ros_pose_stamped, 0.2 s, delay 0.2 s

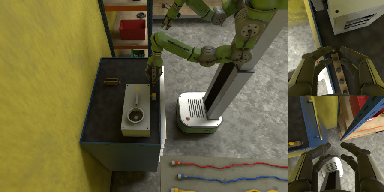R 431 -196 182, 39 -9 -91, -21 -98 1, 24, tips 18 -20 147, 18 20 147, -18 20 146, -18 -20 147. L 524 208 69, 13 40 -91, 95 -31 0, 20, tips 18 18 146, 18 -18 146, -18 -19 146, -18 18 147. Base. Camera 542 920 926, 4 -55 -83, -100 -2 -3
right_pose: {position: {x: 0.4306, y: -0.1961, z: 0.1819}, orientation: {x: 0.973, y: -0.102, z: 0.205, w: 0.025}}
right_gripper: {position: 0.0239}
right_thumb: {thumb_x: 0.0182, thumb_y: -0.0201, thumb_z: 0.1468}
right_index: {index_x: 0.0184, index_y: 0.0198, index_z: 0.1469}
right_middle: {middle_x: -0.0184, middle_y: 0.0201, middle_z: 0.1465}
right_ring: {ring_x: -0.0184, ring_y: -0.0197, ring_z: 0.1468}
left_pose: {position: {x: 0.5244, y: 0.2080, z: 0.0688}, orientation: {x: -0.792, y: -0.571, z: -0.175, w: 0.129}}
left_gripper: {position: 0.0204}
left_thumb: {thumb_x: 0.0184, thumb_y: 0.0182, thumb_z: 0.1464}
left_index: {index_x: 0.0184, index_y: -0.0182, index_z: 0.1461}
left_middle: {middle_x: -0.0184, middle_y: -0.0187, middle_z: 0.1464}
left_ring: {ring_x: -0.0184, ring_y: 0.0185, ring_z: 0.1471}
base: {forward: 0.0000, left: 0.0000, turn_left: 0.000}

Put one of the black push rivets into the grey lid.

right_pose: {position: {x: 0.4307, y: -0.1962, z: 0.1819}, orientation: {x: 0.973, y: -0.102, z: 0.206, w: 0.025}}
right_gripper: {position: 0.0233}
right_index: {index_x: 0.0184, index_y: 0.0197, index_z: 0.1469}
right_middle: {middle_x: -0.0184, middle_y: 0.0196, middle_z: 0.1467}
right_ring: {ring_x: -0.0184, ring_y: -0.0196, ring_z: 0.1468}
left_pose: {position: {x: 0.5237, y: 0.2081, z: 0.0564}, orientation: {x: -0.792, y: -0.571, z: -0.175, w: 0.129}}
left_gripper: {position: 0.0240}
left_thumb: {thumb_x: 0.0184, thumb_y: 0.0202, thumb_z: 0.1464}
left_index: {index_x: 0.0184, index_y: -0.0202, index_z: 0.1461}
left_middle: {middle_x: -0.0184, middle_y: -0.0207, middle_z: 0.1464}
left_ring: {ring_x: -0.0184, ring_y: 0.0205, ring_z: 0.1461}
